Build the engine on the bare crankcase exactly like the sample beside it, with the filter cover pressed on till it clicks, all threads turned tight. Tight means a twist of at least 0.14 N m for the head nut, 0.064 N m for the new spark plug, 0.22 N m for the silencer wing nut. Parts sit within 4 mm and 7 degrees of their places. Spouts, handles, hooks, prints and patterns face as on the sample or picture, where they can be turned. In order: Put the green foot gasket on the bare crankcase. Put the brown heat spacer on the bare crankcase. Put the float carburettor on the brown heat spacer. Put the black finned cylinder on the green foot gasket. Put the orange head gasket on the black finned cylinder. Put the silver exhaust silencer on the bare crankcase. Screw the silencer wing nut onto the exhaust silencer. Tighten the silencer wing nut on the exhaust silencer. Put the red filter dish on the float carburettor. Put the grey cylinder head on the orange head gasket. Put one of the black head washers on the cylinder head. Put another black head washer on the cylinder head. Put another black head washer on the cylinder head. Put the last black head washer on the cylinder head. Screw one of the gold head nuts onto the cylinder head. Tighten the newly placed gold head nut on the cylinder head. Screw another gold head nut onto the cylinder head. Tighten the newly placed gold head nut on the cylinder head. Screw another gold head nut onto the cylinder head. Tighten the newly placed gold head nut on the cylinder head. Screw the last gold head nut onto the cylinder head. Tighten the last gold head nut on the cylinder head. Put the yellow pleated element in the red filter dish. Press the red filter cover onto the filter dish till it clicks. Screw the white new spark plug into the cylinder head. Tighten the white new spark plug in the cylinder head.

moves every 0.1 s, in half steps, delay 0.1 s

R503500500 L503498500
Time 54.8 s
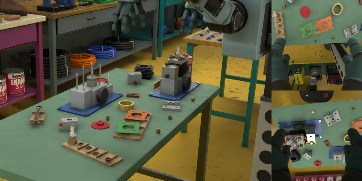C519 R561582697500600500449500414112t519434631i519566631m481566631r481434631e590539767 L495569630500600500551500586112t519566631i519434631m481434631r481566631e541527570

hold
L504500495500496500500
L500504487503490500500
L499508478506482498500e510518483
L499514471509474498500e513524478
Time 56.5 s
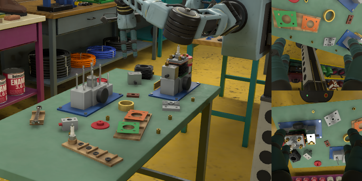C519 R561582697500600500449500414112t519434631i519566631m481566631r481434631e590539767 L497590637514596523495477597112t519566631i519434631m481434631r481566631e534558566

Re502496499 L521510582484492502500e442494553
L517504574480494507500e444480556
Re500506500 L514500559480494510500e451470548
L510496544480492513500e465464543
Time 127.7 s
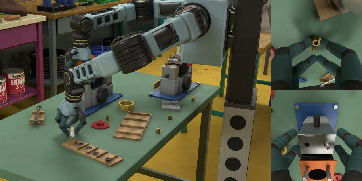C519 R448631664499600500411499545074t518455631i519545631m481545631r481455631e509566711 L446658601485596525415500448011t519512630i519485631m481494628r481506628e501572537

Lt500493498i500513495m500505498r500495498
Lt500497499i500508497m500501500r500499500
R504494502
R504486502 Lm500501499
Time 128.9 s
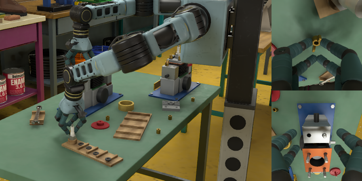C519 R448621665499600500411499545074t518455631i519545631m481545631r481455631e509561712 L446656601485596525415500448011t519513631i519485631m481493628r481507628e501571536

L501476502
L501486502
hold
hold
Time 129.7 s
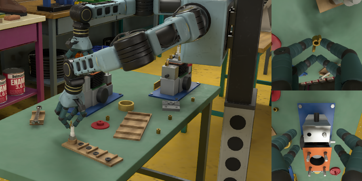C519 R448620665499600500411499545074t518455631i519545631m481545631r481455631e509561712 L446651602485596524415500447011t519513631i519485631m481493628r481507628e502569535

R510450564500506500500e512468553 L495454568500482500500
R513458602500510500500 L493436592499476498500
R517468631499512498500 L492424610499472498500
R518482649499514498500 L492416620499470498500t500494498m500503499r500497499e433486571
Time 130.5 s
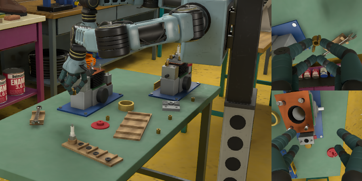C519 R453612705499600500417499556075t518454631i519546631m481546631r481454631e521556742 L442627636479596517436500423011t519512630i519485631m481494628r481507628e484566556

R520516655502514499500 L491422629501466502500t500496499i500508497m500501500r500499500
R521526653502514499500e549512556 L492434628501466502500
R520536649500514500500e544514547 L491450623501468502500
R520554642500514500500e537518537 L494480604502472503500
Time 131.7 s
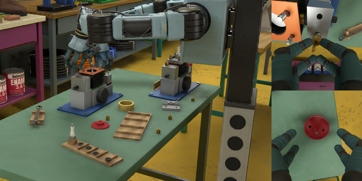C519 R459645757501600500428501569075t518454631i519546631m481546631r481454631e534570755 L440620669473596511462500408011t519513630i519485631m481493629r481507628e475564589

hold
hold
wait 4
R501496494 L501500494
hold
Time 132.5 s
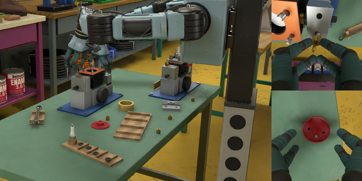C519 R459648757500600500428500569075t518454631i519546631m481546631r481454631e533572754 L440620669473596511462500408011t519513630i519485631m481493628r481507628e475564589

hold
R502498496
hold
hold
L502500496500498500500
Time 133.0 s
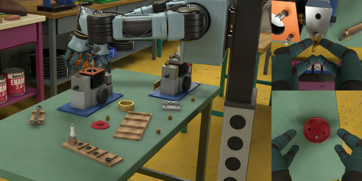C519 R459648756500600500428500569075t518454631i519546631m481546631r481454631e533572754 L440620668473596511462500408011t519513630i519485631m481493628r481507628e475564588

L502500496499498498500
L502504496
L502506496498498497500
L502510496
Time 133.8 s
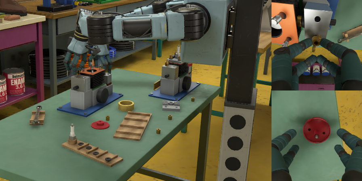C519 R459648756500600500428500569075t518454631i519546631m481546631r481454631e533572754 L440623668475596509463499407011t519513630i519485631m481493628r481507628e476565589

hold
hold
L504500502500546500500
L506500508500594500500
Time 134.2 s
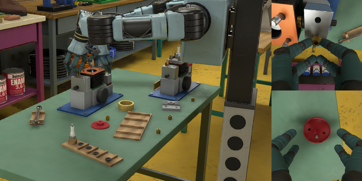C519 R459648756500600500428500569075t518454631i519546631m481546631r481454631e533572754 L440623668475596510458499409011t519513630i519485630m481493628r481507628e476566589

L510500510500630500500t500494498i500510497m500504499r500497499
L513500510502642499500t500493498i500512496m500506498r500495498
L516500508503644500500t500492497i500514495m500507497r500493497
L518500504503646500500t500490497i500515494m500508496r500491497
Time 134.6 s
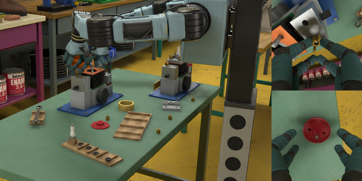C519 R459648756500600500428500569075t518454631i519546631m481546631r481454631e533572754 L441623670488597523411500454011t519513630i519485630m481494628r481507628e476567586

L518500501501646502500t500489496i500517493m500510495r500490496
L519500499500646500500i500518492m500511494r500489495
L518500494500646500500t500489495
L518500491500646500500
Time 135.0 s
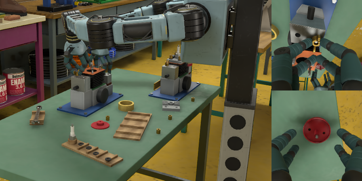C519 R459648756500600500428500569075t518454631i519546631m481546631r481454631e533572754 L445623670509596525407500536010t519512630i519486630m481494628r481506628e476568588

L518500487503648500500
L515500484503648500500
L511500482500646500500
L507500480500646500500
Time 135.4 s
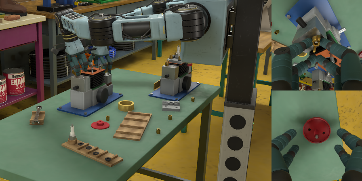C519 R459648756500600500428500569075t518454631i519546631m481546631r481454631e533572754 L447623668525596510465499594010t519512630i519486630m481495628r481506628e476568597

L503500480500646500500
L500500480500646500500
L496500481500646500500
L491500482500646500500
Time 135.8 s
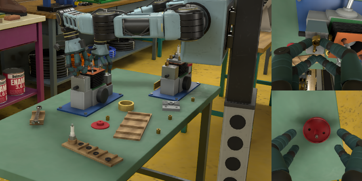C519 R459648756500600500428500569075t518454631i519546631m481546631r481454631e533572754 L447623665524596488547499588010t519512630i519486630m481495628r481506628e478566608

L489500486500646500500
L488500487500648500500
L486500491500648500500
L484500495500646500500
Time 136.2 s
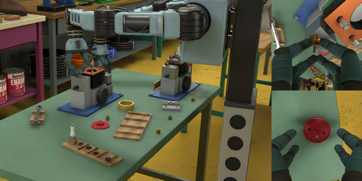C519 R459648756500600500428500569075t518454631i519546631m481546631r481454631e533572754 L445623663506596474597500523010t519512630i519486630m481495628r481506628e479564610

L484500499500646500500
L484500502500646500500
L488500507498646501500
L490500510498638501500
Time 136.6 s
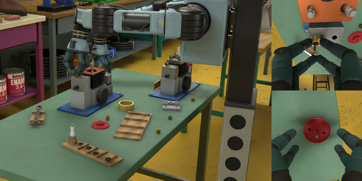C519 R459648756500600500428500569075t518454631i519546631m481546631r481454631e533572754 L441624663485596478582500442010t519512630i519486630m481495628r481506628e477561604

L495500506498598501500
L498500504499554498500
Lt499491497i501515493m500508496r500492496
Lt499493497i501514494m500506497r500494497
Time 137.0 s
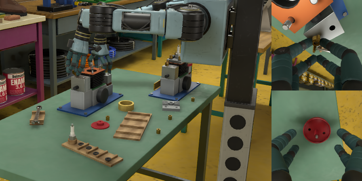C519 R459648756500600500428500569075t518454631i519546631m481546631r481454631e533572754 L440624665475596488540499408010t519512630i519486630m481495628r481506628e476559598

Lt499497499i501508497m500501500r500500499
Lt500496499i501507498
L502496496501498502500t500498500i501504499m500501500r500499500
L502488499501498504500t500499500i500501500m500501500r500499500
L502478499499500506500t500502500i500498500m500498500r500501500
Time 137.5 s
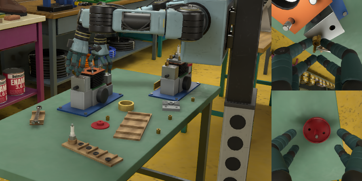C519 R459648756500600500428500569075t518454631i519546631m481546631r481454631e533572754 L440623665475596489540499408012t518513631i519485631m481494629r481508628e476559598

L502468499t500504500i500496500m500496500r500503500
L504466495500474503500t500507500i500492500m500489501r500510501
L504474489500426500500i500495500m500488501r500511502
L509484486500382500500m500489502r500510502
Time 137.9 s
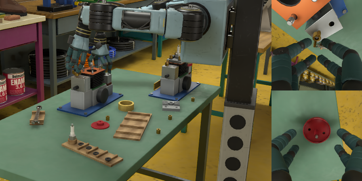C519 R459648756500600500428500569075t518454631i519546631m481546631r481454631e533572754 L440619664474596486547500412022t518519631i519480631m481488629r481512629e476557599

L512492486500358500500t500502500i500499500r500507501
L519498489500350500500m500496501r500504501
L521500492500348500500
L522498496500348500500
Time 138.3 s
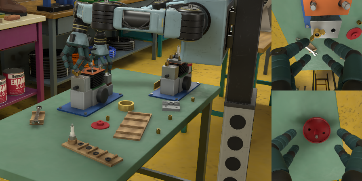C519 R459648756500600500428500569075t518454631i519546631m481546631r481454631e533572754 L442618662492596472596500472027t518522631i519479631m481479631r481521631e478559608

L522498499498348501500r500501500
L521500505498348501500m500499500
L519500509498348501500
L516500511500348500500
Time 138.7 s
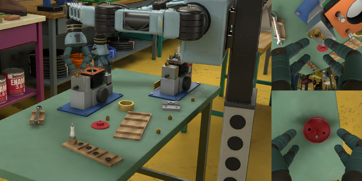C519 R459648756500600500428500569075t518454631i519546631m481546631r481454631e533572754 L445617663514596474588500547027t518522631i519479631m481479631r481521631e479561612

L511498512500348500500
L508498514500348500500
L503500515500348500500
L499498516500348500500
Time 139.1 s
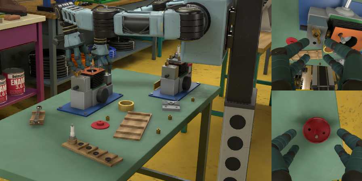C519 R459648756500600500428500569075t518454631i519546631m481546631r481454631e533572754 L448617666528596494520500598027t518522631i519479631m481478631r481522631e478564607

L495498514502346499500
L492498513502346499500
L490498510503346500500
L488498507502348499500
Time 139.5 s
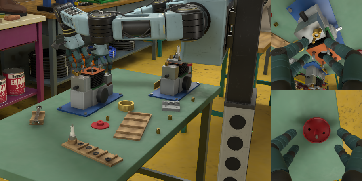C519 R459648756500600500428500569075t518454631i519546631m481546631r481454631e533572754 L446618670520596520428500570027t518522631i519479631m481478631r481522631e476566591

L485498503502348499500
L483498500502348499500
L483498497502348499500
L485498493503346500500
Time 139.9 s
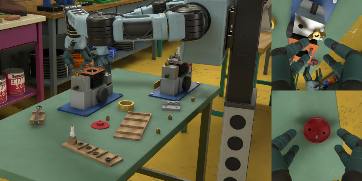C519 R459648756500600500428500569075t518454631i519546631m481546631r481454631e533572754 L443618671500596528400500500027t518522631i519479631m481478631r481522631e476565585

L486498488503346500500e498480511
L489498486501346502500e497480532
Re495498496 L494498482500346500500
L498508484500374500500
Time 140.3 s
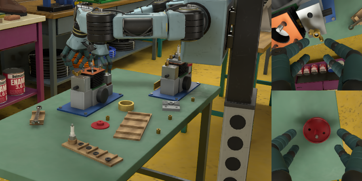C519 R459648756500600500428500569075t518454631i519546631m481546631r481454631e533572754 L440618669475596516446500416027t518522631i519479631m481478631r481522631e475561588

L502522489501420502500
L502532493
L502532496
L502522496
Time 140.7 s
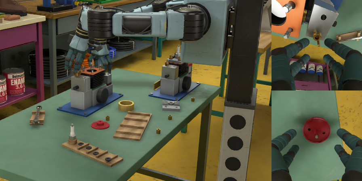C519 R459648756500600500428500569075t518454631i519546631m481546631r481454631e533571754 L439620667471596503488500401027t518522631i519479631m481478631r481522631e475562591

hold
hold
L502500499
hold
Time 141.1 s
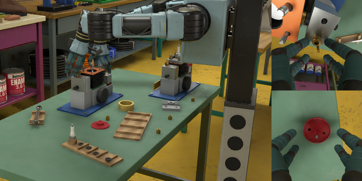C519 R459648756500600500428500569075t518454631i519546631m481546631r481454631e533571754 L439623667470595503489500401027t518522631i519479631m481478631r481522631e475563591

hold
L502500499500502500500t500495500i500505500m500506500r500495500
L502500499500504500500m500510500r500490500
L502498499502506499500t500495500m500505500r500496500
L502498499502506499500t500495500i500505500m500505500r500495500
L503498498500506500500t500495500i500505500m500503500r500497500
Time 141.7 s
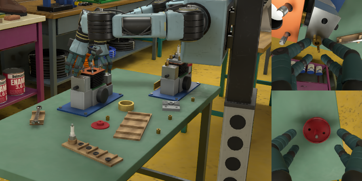C519 R459648756500600500428500569075t518454631i519546631m481546631r481454631e533571754 L439623667471596504486500401017t518517631i519483631m481485631r481516631e475563591

L502500499500512500500
L504500505500552500500t500497498i500504498m500505498r500495498
L504500509500598500500t500493496i500512495m500511495r500489495
L510500513500632500500t500488494i500518491m500517491r500483491
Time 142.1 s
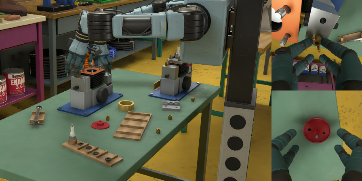C519 R459648756500600500428500569075t518454631i519546631m481546631r481454631e533571754 L439623668472596507477500403013t518514631i519485631m481487631r481513631e475563590

L511498512500646500500i500517492m500514493r500486493
L516498511500650500500i500517492m500511495
L518498507501652502500
L520498503503652500500
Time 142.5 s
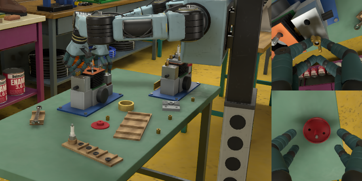C519 R459648756500600500428500569075t518454631i519546631m481546631r481454631e533571754 L441624670485596524415500448010t519513630i519487630m481494627r481506627e476565585

L522498499503652500500
L521498495503652500500
L518498491501654502500
L518498487501654502500
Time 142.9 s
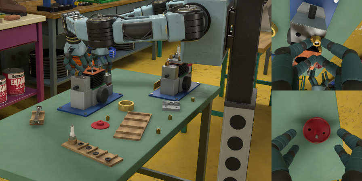C519 R459648756500600500428500569075t518454631i519546631m481546631r481454631e533571754 L445624670513596526409500542010t519513630i519487630m481495628r481506627e476568590

L517498485500654500500
L511498482500652500500
L509498481500652500500
L505498479501652502500
